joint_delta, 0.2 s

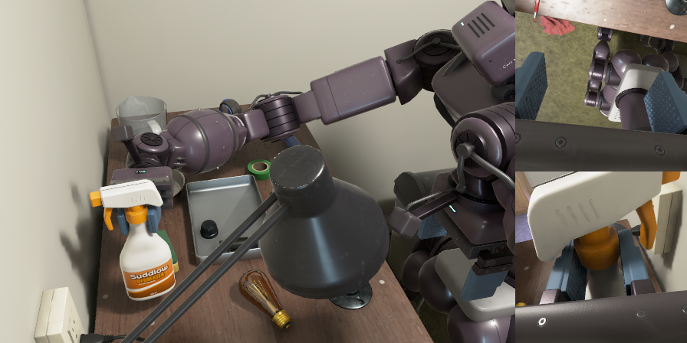R joints 101 35 -36 63 132 -48 108, 896 58 204, 11 99 0, 99 -11 0, 32. L joints 87 95 -12 142 117 -105 77, 502 265 249, 0 0 -100, 0 -100 0, 94. Torso joints 61. Camera 827 612 681, -17 -79 -59, -98 21 0

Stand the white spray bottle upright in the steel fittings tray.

R450592486654494595572468 L500500500501500500501500
